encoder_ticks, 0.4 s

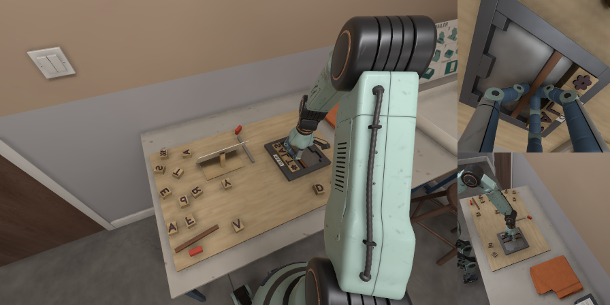R joints 32 38 104 5 29 -127, 411 -278 34, 3 -5 -100, -2 100 -5, 8, tips 0 -17 147, 6 7 144, -7 7 144. Torso joints 287. Base. Camera 41 180 711, 56 -25 -79, -40 -92 0
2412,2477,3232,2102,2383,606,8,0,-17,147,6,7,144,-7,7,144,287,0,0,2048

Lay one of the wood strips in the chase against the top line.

2412,2477,3232,2102,2382,605,17,0,-21,147,11,10,144,-11,9,144,287,0,0,2048
